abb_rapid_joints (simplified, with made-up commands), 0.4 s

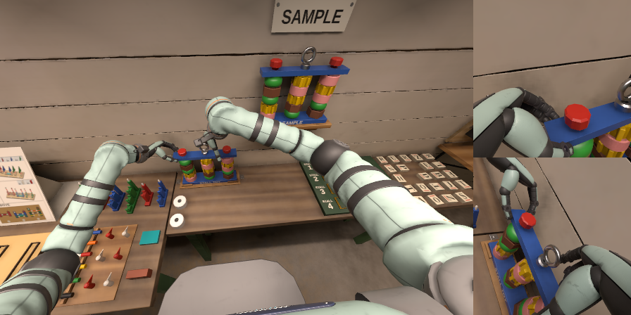R joints 70 22 -53 91 81 -104 79, 494 34 227, -12 -6 -99, 90 41 -13, 65, tips 13 -10 103, 14 98 100, 5 36 62. L joints 26 34 -9 96 81 -73 54, 537 185 179, 0 -70 -72, -100 0 0, 32, tips 13 -16 105, 18 -60 105, 3 -61 105. Torso joints 354. Base. Head -6 46. Camera 91 -7 634, 67 -7 -74, -10 -99 0
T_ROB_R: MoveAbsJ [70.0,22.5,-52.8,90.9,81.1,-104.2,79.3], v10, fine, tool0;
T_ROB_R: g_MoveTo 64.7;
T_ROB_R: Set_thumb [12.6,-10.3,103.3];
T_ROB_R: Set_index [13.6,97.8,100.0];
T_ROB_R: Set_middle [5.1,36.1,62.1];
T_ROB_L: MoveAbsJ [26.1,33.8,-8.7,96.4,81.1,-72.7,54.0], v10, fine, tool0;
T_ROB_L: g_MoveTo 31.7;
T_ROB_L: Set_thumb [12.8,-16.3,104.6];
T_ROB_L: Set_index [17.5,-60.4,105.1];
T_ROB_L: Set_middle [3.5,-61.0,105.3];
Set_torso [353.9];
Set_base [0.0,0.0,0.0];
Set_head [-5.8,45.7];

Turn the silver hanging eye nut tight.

T_ROB_R: MoveAbsJ [71.0,20.3,-54.5,91.9,81.4,-106.0,83.7], v80, fine, tool0;
T_ROB_R: g_MoveTo 59.1;
T_ROB_R: Set_thumb [13.3,-10.2,103.5];
T_ROB_R: Set_index [11.6,85.6,104.6];
T_ROB_R: Set_middle [5.2,36.1,62.0];
T_ROB_L: MoveAbsJ [26.0,33.8,-8.6,96.3,81.2,-72.6,53.9], v10, fine, tool0;
T_ROB_L: g_MoveTo 16.4;
T_ROB_L: Set_thumb [13.7,-31.1,101.5];
T_ROB_L: Set_index [17.5,-52.5,103.2];
T_ROB_L: Set_middle [3.4,-56.9,104.2];
Set_base [0.0,-0.1,0.0];
